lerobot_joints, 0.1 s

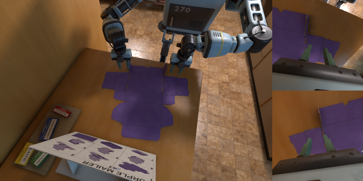R joints 62 49 -36 102 66 -102 26, 481 -328 841, -1 10 -99, -15 98 10, 40. L joints 103 14 -95 97 78 -78 90, 442 -16 840, 1 -10 -99, -11 99 -10, 40. Torso joints 424. Base. Camera 1112 -96 1544, -55 -13 -82, -25 97 1
{"right_j1.pos": 62.1, "right_j2.pos": 49.2, "right_j3.pos": -35.9, "right_j4.pos": 102.0, "right_j5.pos": 65.7, "right_j6.pos": -101.5, "right_j7.pos": 25.9, "right_grip.pos": 37, "left_j1.pos": 103.1, "left_j2.pos": 14.2, "left_j3.pos": -95.1, "left_j4.pos": 97.3, "left_j5.pos": 77.7, "left_j6.pos": -77.9, "left_j7.pos": 90.3, "left_grip.pos": 36, "t1.pos": 423.6, "forward.pos": 0.0, "left.pos": 0.0, "turn_left.pos": 0.0}

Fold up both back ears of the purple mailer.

{"right_j1.pos": 68.7, "right_j2.pos": 42.5, "right_j3.pos": -39.1, "right_j4.pos": 88.3, "right_j5.pos": 61.9, "right_j6.pos": -100.3, "right_j7.pos": 18.1, "right_grip.pos": 37, "left_j1.pos": 102.2, "left_j2.pos": 13.5, "left_j3.pos": -94.0, "left_j4.pos": 86.4, "left_j5.pos": 79.4, "left_j6.pos": -76.8, "left_j7.pos": 78.4, "left_grip.pos": 36, "t1.pos": 423.6, "forward.pos": 0.0, "left.pos": 0.0, "turn_left.pos": 0.0}
